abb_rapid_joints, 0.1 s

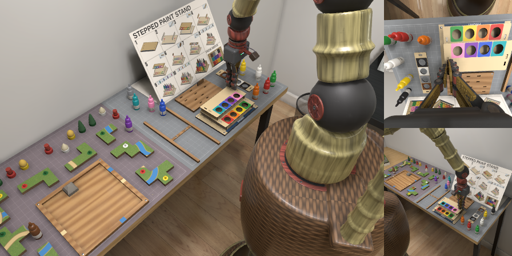R joints 63 26 40 85 0 28 -32, 285 -493 872, 0 0 -100, 51 86 0, 3. Torso joints 317. Base. Camera 229 581 1722, 14 -68 -72, -98 -20 0
MoveAbsJ [62.7,26.4,40.5,85.2,-0.1,27.7,-31.7], vmax, fine, tool0;
g_MoveTo 2.8;
Set_torso [316.6];
Set_base [0.0,0.0,0.0];

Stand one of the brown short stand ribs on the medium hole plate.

MoveAbsJ [62.7,26.5,40.6,85.2,0.0,27.4,-31.8], vmax, fine, tool0;
g_MoveTo 17.8;
Set_base [0.1,0.1,0.0];
